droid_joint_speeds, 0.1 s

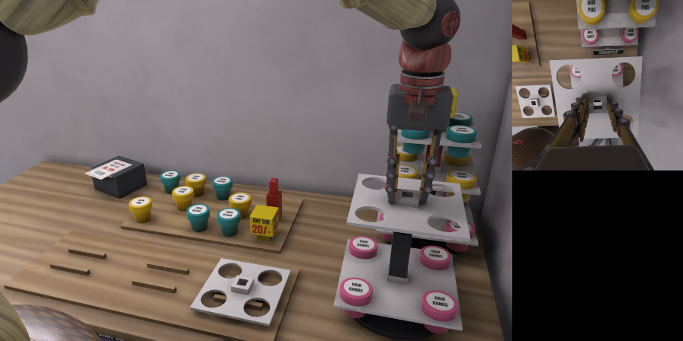R joints 37 27 21 69 0 63 -45, 585 -411 251, 0 0 -100, 15 -99 0, 35. Torso joints 259. Base. Camera -122 -487 618, 80 42 -43, 45 -89 -4

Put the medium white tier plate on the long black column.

[0.00, 0.00, 0.02, 0.01, 0.00, -0.03, 0.00, 0.81, 0.000, 0.000, 0.000, 0.00]
